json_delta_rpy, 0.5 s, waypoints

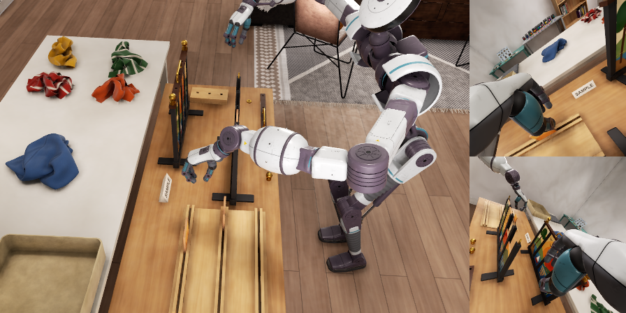R 619 -381 435, 12 11 -99, 73 67 17, 41, tips 21 27 153, 30 88 155, 6 88 154. L 828 298 255, 3 -1 -100, -99 15 -4, 24, tips 21 -36 153, 30 -80 155, 6 -80 154. Base. Camera 884 1495 1453, -11 -73 -67, -99 11 4

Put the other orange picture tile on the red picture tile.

{"right": {"position": {"x": 0.1, "y": 0.1, "z": 0.6}, "thumb": {"thumb_x": -0.1, "thumb_y": 0.2, "thumb_z": 0.0}, "index": {"index_x": 0.3, "index_y": -0.4, "index_z": 0.0}, "middle": {"middle_x": 0.0, "middle_y": 0.0, "middle_z": 0.7}}, "left": {"position": {"x": 62.3, "y": 110.2, "z": -117.2}, "rotation": {"roll": -0.1, "pitch": 0.0, "yaw": 0.0}, "thumb": {"thumb_x": 0.1, "thumb_y": 0.2, "thumb_z": 0.0}, "middle": {"middle_x": 0.0, "middle_y": -0.1, "middle_z": 0.0}}, "base": {"forward": 0.1, "left": -0.1, "turn_left": 0.0}}
